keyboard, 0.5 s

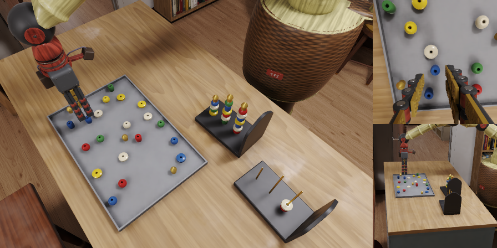R -309 590 449, 0 100 0, 60 0 -80, 35. Base. Camera 668, 0 83 55, 100 0 0

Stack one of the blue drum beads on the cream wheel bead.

> d1 f43 x21
